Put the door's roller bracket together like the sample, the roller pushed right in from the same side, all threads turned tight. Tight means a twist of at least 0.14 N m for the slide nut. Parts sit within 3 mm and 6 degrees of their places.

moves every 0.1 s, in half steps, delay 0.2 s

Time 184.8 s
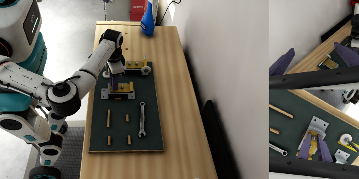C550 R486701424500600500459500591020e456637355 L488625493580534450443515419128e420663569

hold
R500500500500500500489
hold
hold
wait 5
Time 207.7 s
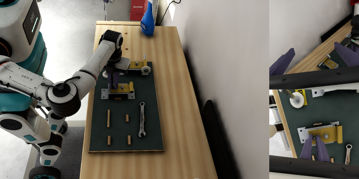C550 R486702424500600500589500455012e456637355 L488625493580534450443515419128e420662569

R500508500500606500500
R500508500500606500500
R500508500500608500500e500500496
R500508500500608500500e500498498
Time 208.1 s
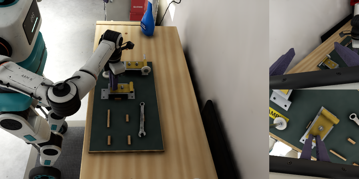C550 R486702424500600500530500405012e456637355 L488625493580534450443515419128e420662569

R500510500500604500500e500500498
R500510500500586500500e498502498
R500508500500566500500e500504498
R500508500500548502500e498502498
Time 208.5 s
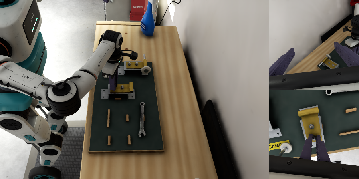C550 R486702424501600500455500411013e456636355 L488625493580534450443515419128e420662569

R500508500500534502500
R500508500500520500500
hold
hold
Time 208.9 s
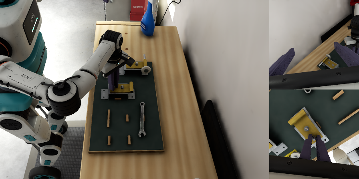C550 R486702424500600500430500429014e456636355 L488625493580534450443515419128e420662569

R500504500500500502510
R500500500
hold
hold
